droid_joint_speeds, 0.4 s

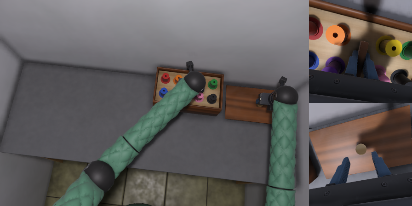R joints 11 31 6 85 29 -87 0, 734 -622 101, 21 -3 -98, -14 -99 0, 51. L joints 36 -13 -46 63 8 -85 39, 806 -275 113, 26 -3 -97, -14 -99 0, 14. Torso joints 938. Camera 363 -103 1288, 30 -1 -95, -2 -100 1

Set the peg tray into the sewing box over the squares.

[0.00, 0.00, 0.00, 0.00, 0.00, 0.00, 0.00, 0.54, -0.01, -0.01, 0.00, -0.05, -0.01, 0.05, 0.00, 1.00, 0.000]
